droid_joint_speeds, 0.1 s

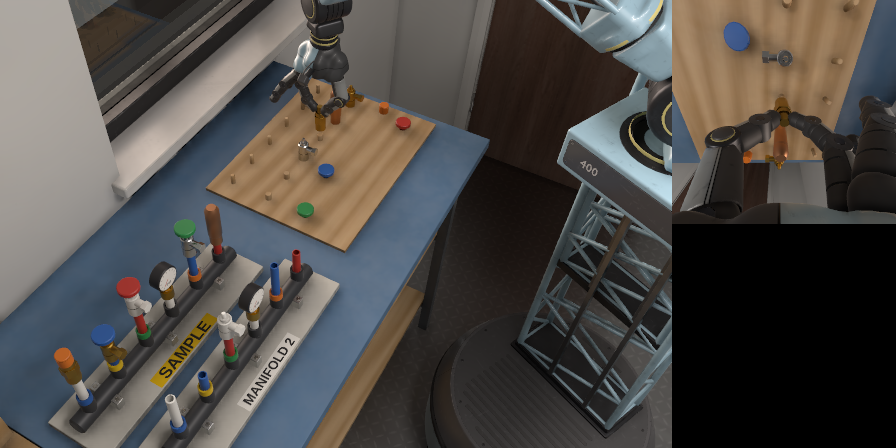R joints 55 55 -22 97 34 33 -32, 293 -671 114, 2 -4 -100, 42 -90 5, 7, tips 0 -16 175, 30 104 172, 0 15 177, -30 104 172. Torso joints 710. Base. Camera 1024 362 1154, -40 -52 -75, -81 59 2

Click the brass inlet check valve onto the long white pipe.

[-0.03, -0.08, -0.03, 0.03, -0.03, 0.05, 0.03, 1.00, 0.000, 0.000, 0.000, 0.000, -0.034, 0.020, 0.000, 0.000, 0.000, 0.000, 0.000, 0.000, 0.001, 0.000, 0.000, 0.00]
